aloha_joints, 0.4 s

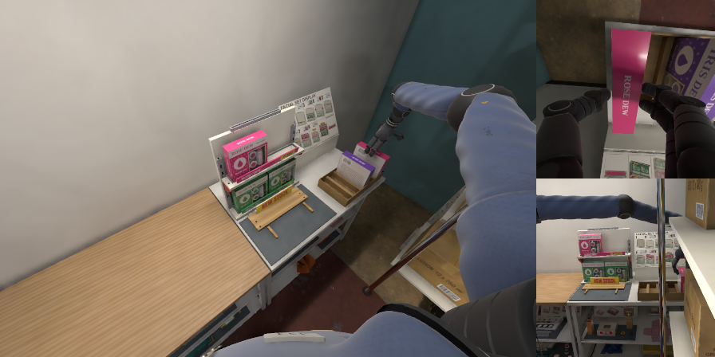R joints 89 47 -123 36 -60 31 -29, 906 -801 1029, 13 6 -99, -45 89 0, 48, tips 0 -36 176, 15 35 178, -15 35 178. Torso joints 927. Base. Camera 138 -27 1744, 68 -14 -72, -20 -98 -1
[1.558, 0.818, -2.153, 0.620, -1.047, 0.533, -0.500, 0.32, 0.000, -0.036, 0.176, 0.015, 0.035, 0.178, -0.015, 0.035, 0.178, 0.927, 0.000, 0.000, 0.000]

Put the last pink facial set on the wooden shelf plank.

[1.558, 0.818, -2.153, 0.619, -1.047, 0.532, -0.500, 0.18, 0.000, -0.028, 0.175, 0.015, 0.028, 0.177, -0.015, 0.027, 0.177, 0.927, 0.000, 0.000, 0.000]
